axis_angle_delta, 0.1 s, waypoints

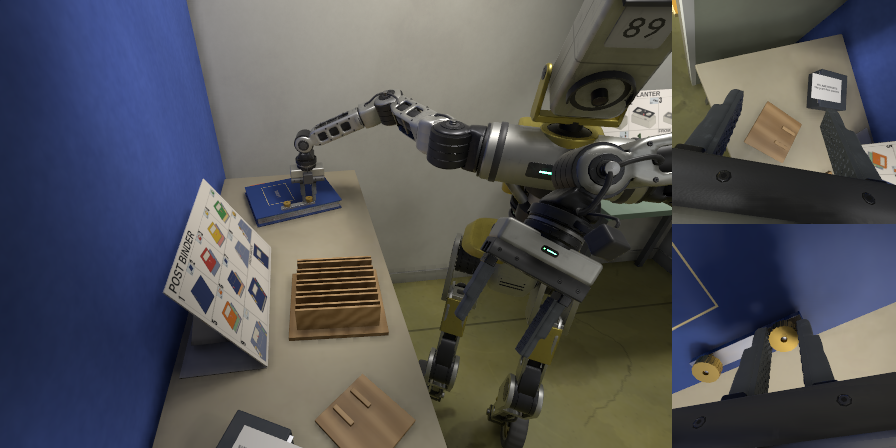R -96 -677 862, 0 1 -100, -53 85 0, 24. L 532 -84 1179, 60 -28 -75, -4 -95 32, 70. Base. Camera 864 -137 1540, -74 -34 -59, -40 92 -2

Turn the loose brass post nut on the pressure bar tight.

right position: 0.1 -0.1 0.0; rotation: 0.00 0.00 -1.00 25.5; gripper: 0.0
left position: 0.0 0.0 0.0; rotation: 0.65 0.74 -0.17 0.2
